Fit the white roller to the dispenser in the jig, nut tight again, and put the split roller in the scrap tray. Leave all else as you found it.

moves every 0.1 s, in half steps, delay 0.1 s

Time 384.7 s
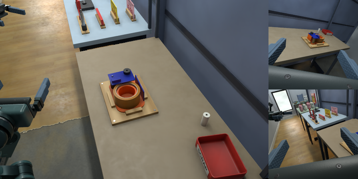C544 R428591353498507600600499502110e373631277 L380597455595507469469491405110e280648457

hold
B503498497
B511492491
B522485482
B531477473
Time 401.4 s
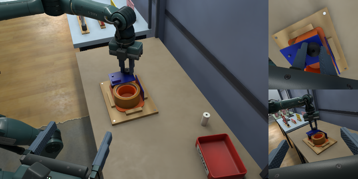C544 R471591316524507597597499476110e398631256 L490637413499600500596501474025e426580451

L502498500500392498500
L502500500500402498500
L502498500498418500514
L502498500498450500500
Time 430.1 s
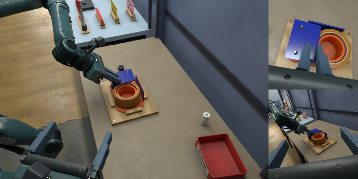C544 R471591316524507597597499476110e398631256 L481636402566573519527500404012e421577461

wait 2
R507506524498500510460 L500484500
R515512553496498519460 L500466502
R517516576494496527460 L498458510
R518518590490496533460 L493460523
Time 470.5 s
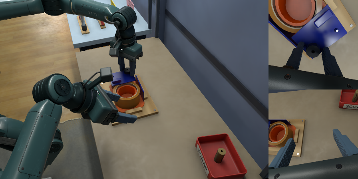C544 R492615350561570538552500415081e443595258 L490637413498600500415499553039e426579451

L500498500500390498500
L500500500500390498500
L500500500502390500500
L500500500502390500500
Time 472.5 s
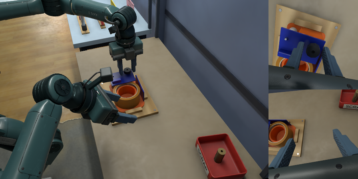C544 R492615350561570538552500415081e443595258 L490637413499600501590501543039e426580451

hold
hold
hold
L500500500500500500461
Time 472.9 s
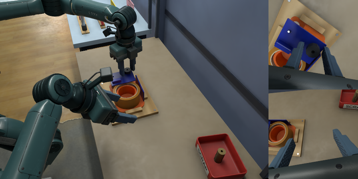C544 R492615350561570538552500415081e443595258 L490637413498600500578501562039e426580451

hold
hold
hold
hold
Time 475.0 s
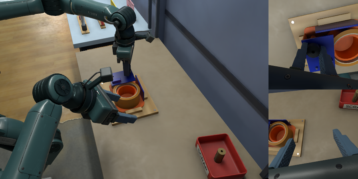C544 R492615350561570538552500415081e443595258 L490637413499600501478500403025e426579451

L498500500500602502500
L498500501500602502500
L500500502500604502500
L500500502501602502500
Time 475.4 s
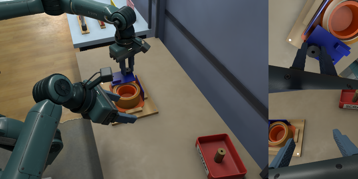C544 R492615350561570538552500415081e443595258 L490637413499600500415499447025e426579451

L500500500501602502500
L500500500500604500500
L500500502500604500500
L500500502502602500500
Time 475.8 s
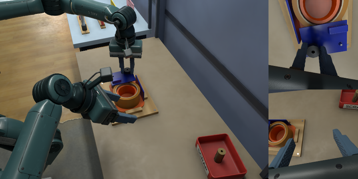C544 R492615350561570538552500415081e443595258 L490637413499600500402499522025e426579451

L500500502501602502500
L500500500500602502500
L500500500500604500500
L500500500500604500500
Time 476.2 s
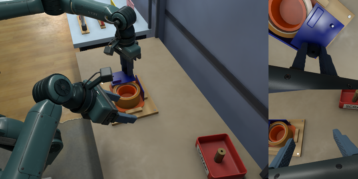C544 R492615350561570538552500415081e443595258 L490637413499600500445499584025e426579451

L500500500502596500500
L500500500502586500500
L500500500500562500514
L502500500500530502500
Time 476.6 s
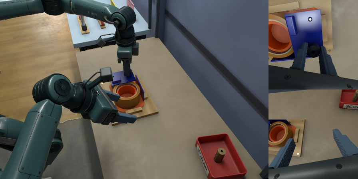C544 R492615350561570538552500415081e443595258 L490637413499600500521500598025e426579451

hold
L500500500502500500500
L498500500502480499500
L500500500500446500500
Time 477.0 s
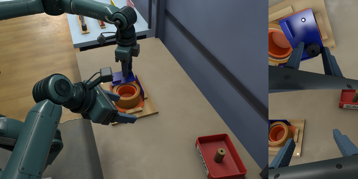C544 R492615350561570538552500415081e443595258 L490637413498600501526500597039e426579451

L500500500500418500500
L500502500500402500500
L500500500502394500500
L500500500502390500500
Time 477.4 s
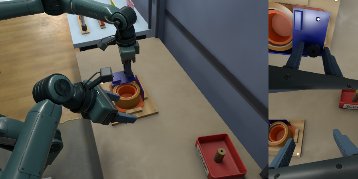C544 R492615350561570538552500415081e443595258 L490637413498600500473499596039e426579451

L500500500500390498500
L500500500500390498500
L500500500500388500500
L500500500500390500500
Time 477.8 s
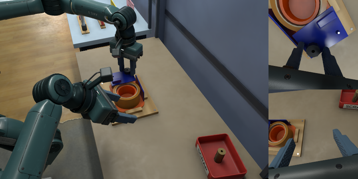C544 R492615350561570538552500415081e443595258 L490637413499600501411499545039e426579451

L500500500502390500500
L500500500502390500500
L500500498500390498500
L500500500500388498500
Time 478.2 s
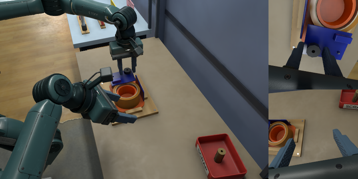C544 R492615350561570538552500415081e443595258 L490637413498600501407498463039e426579450

L500500500500390500500
L500500500502390500500
L500500500502390500500
L500498500500390500500
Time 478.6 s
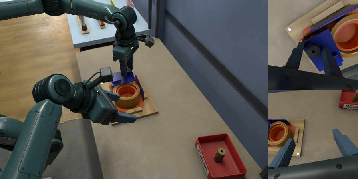C544 R492615350561570538552500415081e443595258 L490637413498600501465500406039e426579450

L500498500500390498500
L500500500502390499500
L500500500502390500500
L500500500500390500500
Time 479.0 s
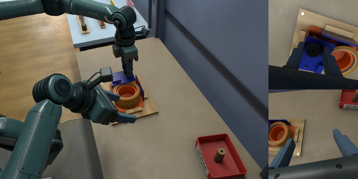C544 R492615350561570538552500415081e443595258 L490637413499600501546501411039e426579451

L500500500500390500500
L500500500500390500500
L498500500500388500500
L500500500502388500500
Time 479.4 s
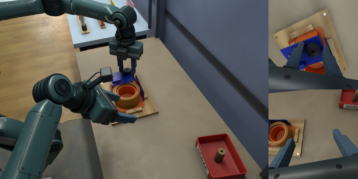C544 R492615350561570538552500415081e443595258 L490636413498600500597502475039e426580451

L500500500502396500500
L500500500502408500500
L500500500500434500500
L500500500500470500500
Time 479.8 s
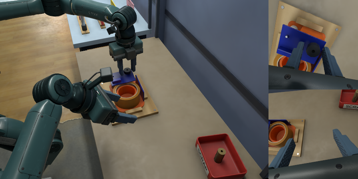C544 R492615350561570538552500415081e443595258 L490636413498600501583501556039e426580450

hold
hold
L500500500500500500500
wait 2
L500500500500500500461
hold
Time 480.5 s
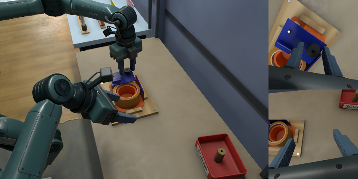C544 R492615350561570538552500415081e443595258 L490636413498600501579501562039e426580450

hold
hold
hold
hold
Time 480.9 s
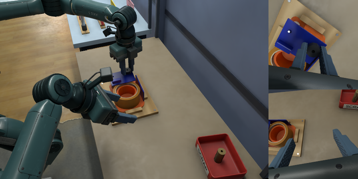C544 R492615350561570538552500415081e443595258 L490636413498600501579501562026e426580450

L500500500500518500500
L500500500500552500500
L500500500498582500500
L500500500498600500500
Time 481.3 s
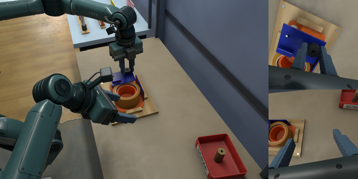C544 R492615350561570538552500415081e443595258 L490636413498600501595501530025e426580451

L500500500498608500500
L500500500498610501500
L500500500498610501500
L500500500500610502500
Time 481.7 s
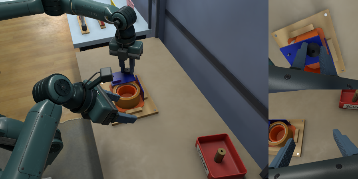C544 R492615350561570538552500415081e443595258 L490636413499600501592501460025e426580451

L498500500500610502500
L498502500500610502500
L498502500500610502500
L500502500500610502500
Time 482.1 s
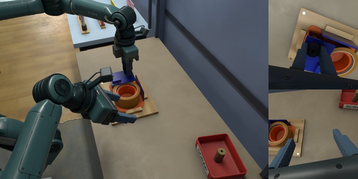C544 R492615350561570538552500415081e443595258 L490637413499600501532501405025e426579451

L500502500500610502500
L500502500500612502500
L500500500500610502500
L500500500500610502500
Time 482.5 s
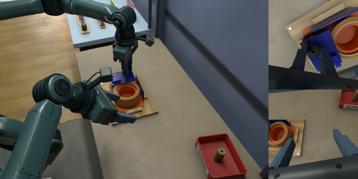C544 R491615350561570538552500415081e443595258 L490637413499600501451500413025e426579451

L500500500500610502500
L500502500500610502500
L500502500500610502500
L500502500498610501500
